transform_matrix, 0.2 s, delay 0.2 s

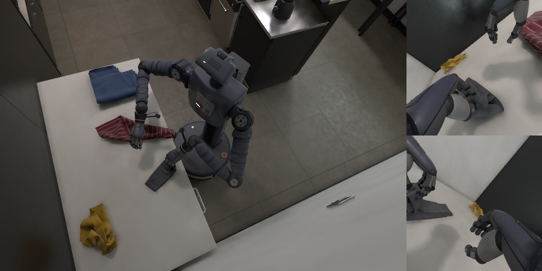R 486 -157 874, 40 31 -86, 69 52 51, 30, tips 15 24 124, 21 69 125, 4 69 125, -13 70 122, -28 72 109. L 418 33 847, 18 -6 -98, -94 29 -19, 1, tips 12 -45 121, 20 -59 125, 4 -62 126, -13 -55 123, -27 -55 109. Base. Camera 740 382 2252, -38 -20 -90, -67 74 11
right matrix: -0.605 0.687 0.403 0.486 0.796 0.522 0.305 -0.157 -0.001 0.505 -0.863 0.874; gripper: 0.030; thumb: 0.015 0.024 0.124; index: 0.021 0.069 0.125; middle: 0.004 0.069 0.125; ring: -0.013 0.070 0.122; little: -0.028 0.072 0.109
left matrix: -0.297 -0.938 0.179 0.418 -0.955 0.290 -0.063 0.033 0.007 -0.190 -0.982 0.847; gripper: 0.001; thumb: 0.012 -0.045 0.121; index: 0.020 -0.059 0.125; middle: 0.004 -0.062 0.126; ring: -0.013 -0.055 0.123; little: -0.027 -0.055 0.109
base: 0.000 0.000 0.000

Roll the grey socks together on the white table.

right matrix: -0.605 0.687 0.402 0.486 0.796 0.522 0.306 -0.157 0.000 0.505 -0.863 0.874; thumb: 0.015 0.025 0.124
left matrix: -0.223 -0.973 -0.058 0.425 -0.975 0.223 0.013 0.031 0.000 0.060 -0.998 0.853; gripper: 0.000; thumb: 0.021 -0.078 0.101; index: 0.020 -0.035 0.114; middle: 0.005 -0.047 0.120; ring: -0.013 -0.053 0.122; little: -0.027 -0.054 0.109
base: 0.000 0.000 -0.001
